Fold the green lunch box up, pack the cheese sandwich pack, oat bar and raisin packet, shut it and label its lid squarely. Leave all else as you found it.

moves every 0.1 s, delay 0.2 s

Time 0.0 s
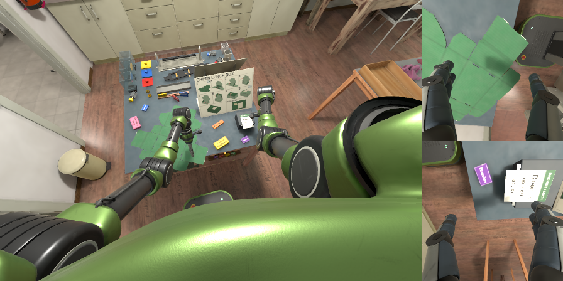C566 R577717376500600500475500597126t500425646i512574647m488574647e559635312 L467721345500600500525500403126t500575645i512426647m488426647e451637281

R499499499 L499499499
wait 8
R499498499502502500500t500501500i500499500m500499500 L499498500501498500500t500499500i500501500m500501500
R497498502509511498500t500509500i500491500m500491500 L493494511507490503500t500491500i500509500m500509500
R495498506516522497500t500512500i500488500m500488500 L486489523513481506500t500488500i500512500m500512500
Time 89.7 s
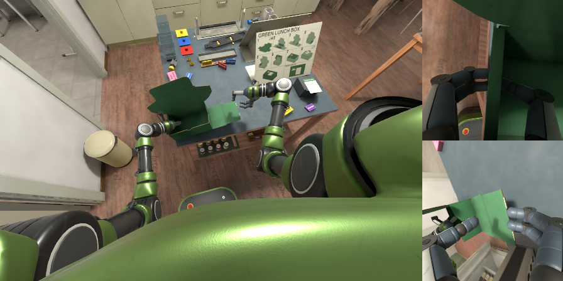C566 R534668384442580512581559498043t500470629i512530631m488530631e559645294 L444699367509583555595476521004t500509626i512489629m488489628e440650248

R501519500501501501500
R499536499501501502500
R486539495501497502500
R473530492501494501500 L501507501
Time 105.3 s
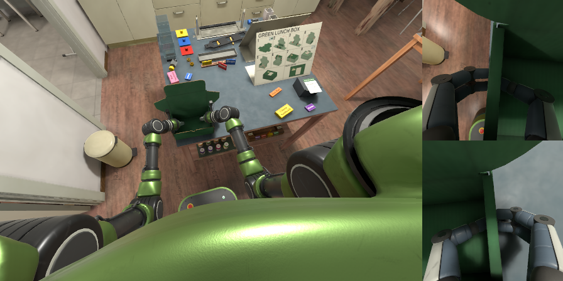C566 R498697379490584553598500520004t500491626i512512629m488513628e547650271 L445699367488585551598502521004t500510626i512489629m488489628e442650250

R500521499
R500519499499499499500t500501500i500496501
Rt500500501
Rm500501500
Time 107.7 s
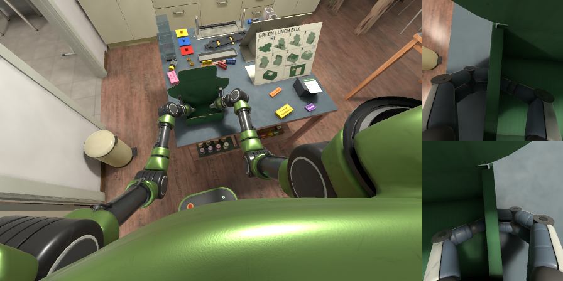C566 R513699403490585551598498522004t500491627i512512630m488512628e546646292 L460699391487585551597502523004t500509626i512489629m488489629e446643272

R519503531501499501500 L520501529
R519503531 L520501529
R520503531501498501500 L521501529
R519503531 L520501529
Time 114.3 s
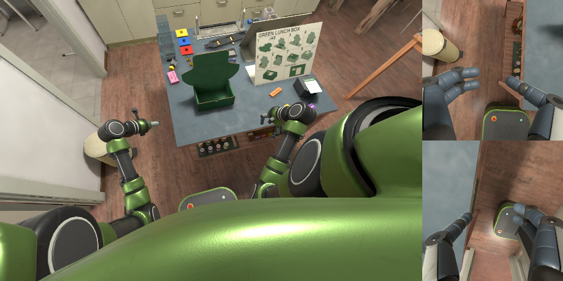C566 R575675347500600501558500418071t500455646i512544647m488543647e550651260 L418671350486585551597501525040t500529630i512472631m488472631e440650241

hold
hold
hold
R501500500
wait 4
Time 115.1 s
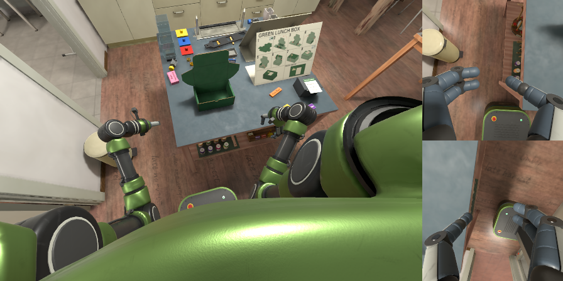C566 R575675347500600500557500418071t500455646i512544647m488543647e550651260 L418671350486585551597501525040t500529630i512472631m488472631e440650241

B502496500
B508487500
B516476500
B524465500
B530456499
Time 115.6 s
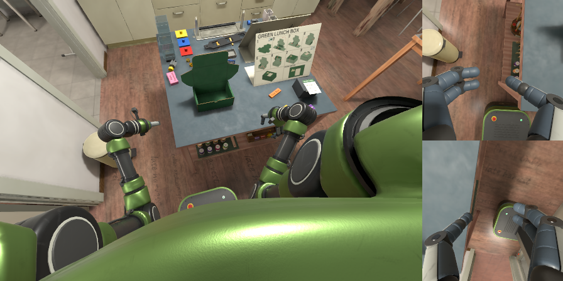C565 R576674347501600500557500418071t500455646i512544647m488543647e550651261 L419671351487585551597500524040t500529630i512472631m488472631e441651242

R502502502 B534449499
B536447500
B536447500
B534449500
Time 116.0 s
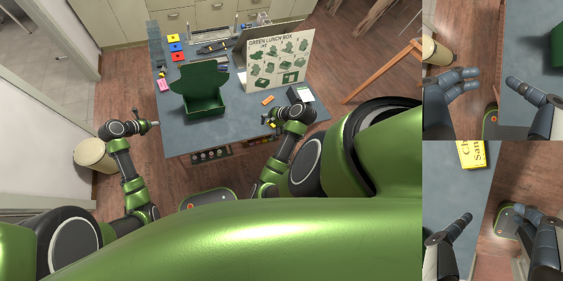C566 R575675347500600500557500418071t500455646i512544647m488543647e548651257 L419672350486585551597501524040t500529630i512472631m488472631e438650238

B530454499
B525463500
B519473500
B511484500
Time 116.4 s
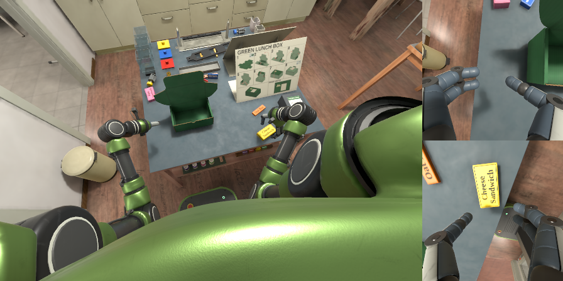C566 R575675346500600500557500418071t500455646i512544647m488543647e547651257 L418671349486585551597501525040t500529630i512472631m488472631e438650238

hold
hold
hold
hold
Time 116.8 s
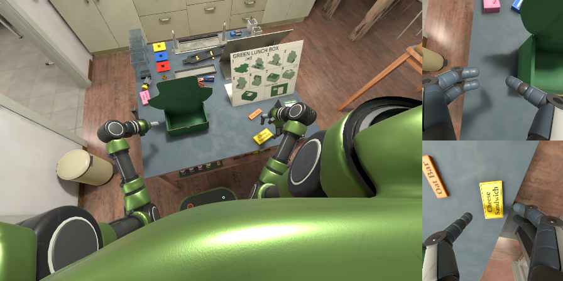C566 R574675346500600500557500418071t500455646i512544647m488543647e549651259 L418671349486585551597501525040t500529630i512472631m488472631e440650240

hold
hold
hold
hold
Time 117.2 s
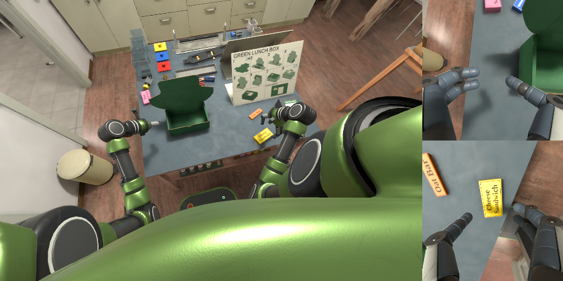C566 R575675347500600500557500418071t500455646i512544647m488543647e550651260 L418672350486585551597501525040t500529630i512472631m488472631e440650241

hold
hold
hold
R499512499
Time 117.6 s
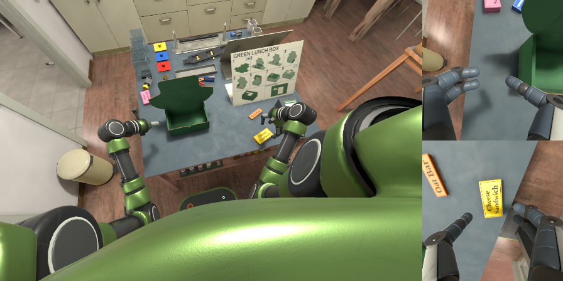C566 R575675347500600500557500418071t500455646i512544647m488543647e550651260 L418671350486585551597501525040t500529630i512472631m488472631e440650241

R498523499
R497534499
R497536499
R498527499
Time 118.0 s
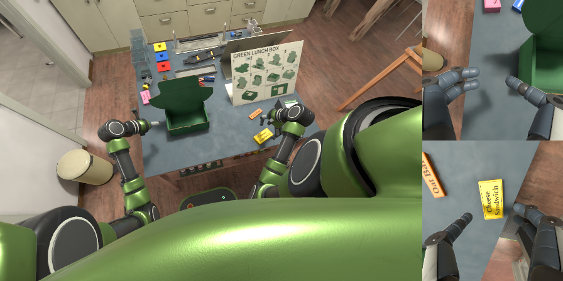C566 R575679346500600500557500418071t500455646i512544647m488543647e549651259 L418671350486585551597501525040t500529630i512472631m488472631e440650241

hold
hold
hold
hold
